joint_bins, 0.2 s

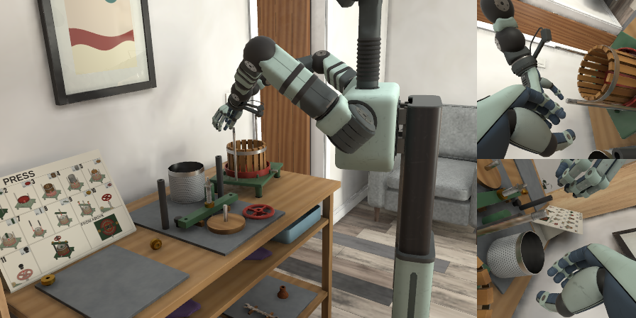R joints 126 46 44 87 15 -26 -106, 617 -206 254, 41 5 -91, 30 94 18, 23, tips 12 22 104, 18 57 105, 3 58 105, -11 58 102. L joints 135 10 52 101 12 1 -70, 529 -93 296, 45 -9 -89, -22 95 -21, 18, tips 13 -25 104, 17 -55 104, 4 -56 105, -10 -58 102. Torso joints 821. Base. Camera -66 1313 643, 36 -88 -30, -93 -36 -5

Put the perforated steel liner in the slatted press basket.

111 98 135 98 123 122 141 76 128 128 128 128 128 128 128 128 128 128 128 128 123 140 118 113 119 104 113 76 128 128 128 128 128 128 128 128 128 128 128 128 128 128 128 128
